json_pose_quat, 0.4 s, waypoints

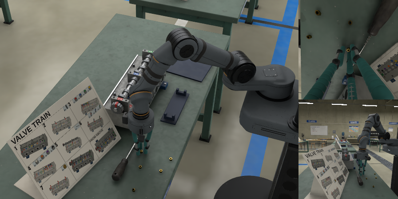R 502 311 15, 0 0 -100, 42 91 0, 20. Base. Camera 58 1404 1320, 27 -70 -66, -93 -36 1
{"arm": {"position": [0.502, 0.311, 0.015], "rotation": [0.001, -0.217, -0.976, 0.000], "gripper": 0.020}, "base": [0.000, 0.000, 0.000]}

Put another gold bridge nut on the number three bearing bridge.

{"arm": {"position": [0.502, 0.311, 0.014], "gripper": 0.000}}
